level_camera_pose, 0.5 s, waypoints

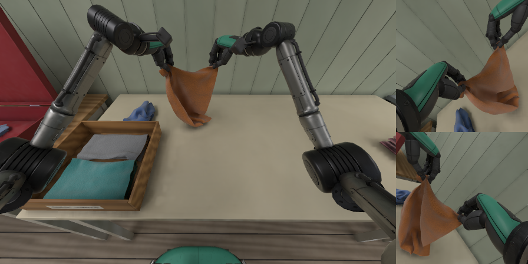R 64 172 526, -30 86 41, -53 -51 68, 0, tips 17 48 121, 22 57 126, 3 55 124, -13 51 122, -28 53 109. L -106 172 499, 13 91 40, -27 42 -87, 0, tips 13 -45 121, 21 -58 127, 5 -58 126, -12 -49 121, -27 -51 110. Base. Head 0 36. Camera 473, 0 70 71, 100 0 0
R516543382470586541447449568000t500500500i500500500m500500500r500500500l500500500 L473543375513591540473542413000t500500500i500500500m500500500r500500500l500500500 B500500500 E500500

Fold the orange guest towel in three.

R519528379469582548454443568000t504527484i497478490m501493497l501500500 L475528375516586549474551418000t507471483i499525488m500511494
